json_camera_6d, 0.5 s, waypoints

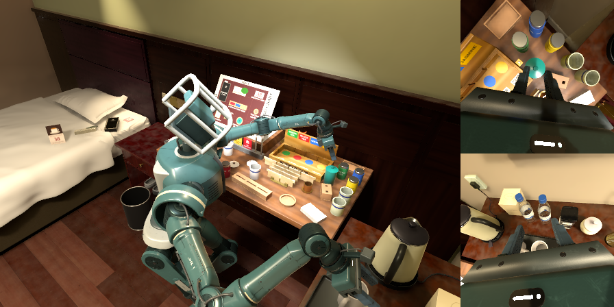R 344 336 709, 73 67 17, -31 54 -78, 56. L 479 9 1365, 42 78 47, -14 56 -81, 30. Base. Camera 1239, 0 -82 -57
{"right": {"position": [0.344, 0.336, 0.709], "rotation": [0.614, -0.516, -0.597, -0.310, 0.538, -0.784], "gripper": 0.056}, "left": {"position": [0.479, 0.009, 1.365], "rotation": [0.899, -0.272, -0.343, -0.139, 0.565, -0.813], "gripper": 0.030}, "base": [0.000, 0.000, 0.000]}

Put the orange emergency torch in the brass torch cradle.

{"right": {"position": [0.344, 0.336, 0.709], "rotation": [0.614, -0.516, -0.597, -0.309, 0.538, -0.784], "gripper": 0.056}, "left": {"position": [0.352, -0.102, 1.274], "rotation": [0.703, -0.555, -0.444, -0.067, 0.570, -0.819], "gripper": 0.057}, "base": [0.000, 0.000, 0.000]}
